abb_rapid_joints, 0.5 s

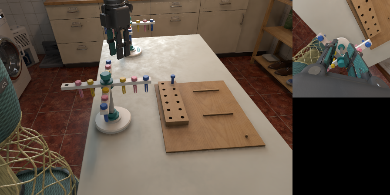R joints 131 21 66 112 -56 -72 41, 590 69 263, 0 0 -100, 59 -81 0, 30. Torso joints 588. Base. Camera 624 -602 573, 6 78 -62, 99 -10 -2
MoveAbsJ [130.6,20.5,65.9,111.7,-56.0,-71.6,41.1], vmax, fine, tool0;
g_MoveTo 30.1;
Set_torso [588.3];
Set_base [0.0,0.0,0.0];

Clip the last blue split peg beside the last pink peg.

MoveAbsJ [122.5,16.3,67.2,101.6,-60.9,-73.1,17.2], vmax, fine, tool0;
